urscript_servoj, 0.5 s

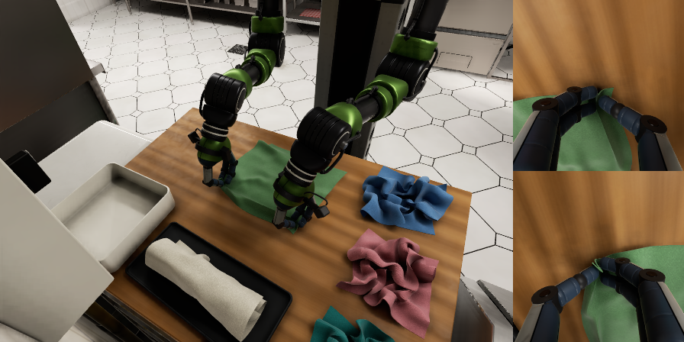R joints -13 8 98 -13 -69 -160, 566 -128 15, -2 0 -100, -99 11 2, 0, tips 0 -8 143, 12 10 144, -12 9 144. L joints -12 14 90 8 -67 166, 598 93 15, -2 2 -100, 90 -43 -3, 1, tips 0 9 142, 12 -10 145, -12 -9 144. Torso joints 686. Base. Camera 960 251 600, -57 -39 -72, -50 87 -7
servoj([-0.2352, 0.1465, 1.7025, -0.2284, -1.2116, -2.7904]) # right
rq_move(254) # right
set_thumb([0.000, -0.008, 0.143]) # right
set_index([0.012, 0.010, 0.144]) # right
set_middle([-0.012, 0.009, 0.144]) # right
servoj([-0.2172, 0.2438, 1.5747, 0.1474, -1.1622, 2.9037]) # left
rq_move(252) # left
set_thumb([0.000, 0.009, 0.142]) # left
set_index([0.012, -0.010, 0.145]) # left
set_middle([-0.012, -0.009, 0.144]) # left
set_torso([0.686])
set_base([0.000, 0.000, 0.0000])

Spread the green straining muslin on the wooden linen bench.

servoj([-0.2342, 0.1472, 1.6970, -0.2280, -1.2097, -2.7910]) # right
rq_move(228) # right
set_thumb([0.000, -0.017, 0.145]) # right
set_index([0.012, 0.016, 0.146]) # right
set_middle([-0.012, 0.015, 0.146]) # right
servoj([-0.2166, 0.2458, 1.5678, 0.1483, -1.1590, 2.9026]) # left
rq_move(227) # left
set_thumb([0.000, 0.017, 0.145]) # left
set_index([0.012, -0.016, 0.147]) # left
set_middle([-0.012, -0.016, 0.146]) # left
set_base([0.000, 0.000, -0.0002])
